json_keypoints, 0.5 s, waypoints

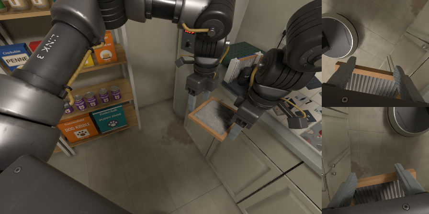R 465 -68 1047, 2 5 -100, -92 39 0, 69. L 525 70 1047, -3 -5 -100, 92 -39 -1, 70. Base. Head 25 46. Camera 123 34 1415, 63 29 -72, 42 -91 0
{"right": {"points": [462.2, -74.4, 1166.4, 506.3, -86.0, 1046.8, 424.2, -50.8, 1046.5]}, "left": {"points": [528.2, 76.4, 1166.8, 566.1, 52.5, 1046.8, 483.5, 87.6, 1047.3]}, "base": [0.0, 0.0, 0.000], "head": [0.430, 0.801]}

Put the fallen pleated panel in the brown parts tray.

{"right": {"points": [462.5, -73.0, 1213.7, 507.2, -83.0, 1094.0, 425.0, -47.6, 1093.9]}, "left": {"points": [528.0, 73.7, 1213.1, 565.2, 48.4, 1093.2, 482.7, 83.3, 1093.7]}, "head": [0.429, 0.803]}
